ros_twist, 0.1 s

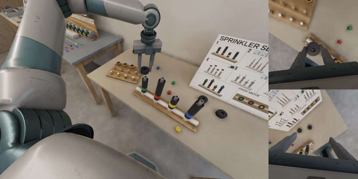R 603 -348 418, 0 0 -100, -83 -55 0, 128. L 558 202 195, 0 0 -100, 59 -81 0, 50. Base. Camera 123 36 569, 56 31 -77, 48 -88 0

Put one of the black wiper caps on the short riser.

right_twist: {linear: {x: 0.000, y: 0.000, z: 0.000}, angular: {x: 0.00, y: 0.00, z: 0.00}}
right_gripper: {position: 0.128}
left_twist: {linear: {x: -0.081, y: -0.048, z: -0.008}, angular: {x: 0.00, y: 0.00, z: 0.00}}
left_gripper: {position: 0.044}
cmd_vel: {linear: {x: 0.000, y: 0.000}, angular: {z: 0.00}}
